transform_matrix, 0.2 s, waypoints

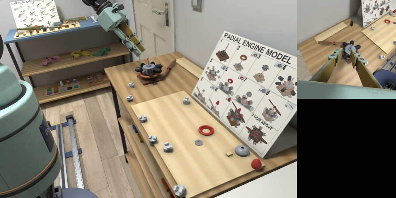R 619 315 952, 47 -40 -79, -71 -70 -7, 36. Camera 292 -753 1353, 26 80 -53, 93 -36 -9
matrix: 0.529 -0.706 0.471 0.619 -0.587 -0.705 -0.398 0.315 0.613 -0.066 -0.787 0.952; gripper: 0.036

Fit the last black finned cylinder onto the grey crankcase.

matrix: 0.667 -0.547 0.506 0.628 -0.478 -0.835 -0.273 0.290 0.572 -0.060 -0.818 0.966
